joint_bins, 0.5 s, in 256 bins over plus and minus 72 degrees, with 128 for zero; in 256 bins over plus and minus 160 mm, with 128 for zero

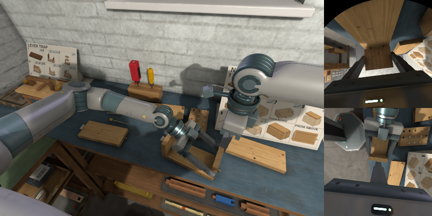R joints 112 55 -105 131 101 -84 -3, 450 -259 183, 0 0 -100, 98 -22 0, 0. L joints 73 12 -96 102 -88 27 -24, 452 -251 63, -18 -83 -52, 98 -21 0, 97. Torso joints 711. Base. Camera 123 -168 636, 67 23 -70, 29 -96 -4

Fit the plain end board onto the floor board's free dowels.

128 128 128 128 128 128 129 0 129 129 129 130 128 128 129 174 128 128 128 128
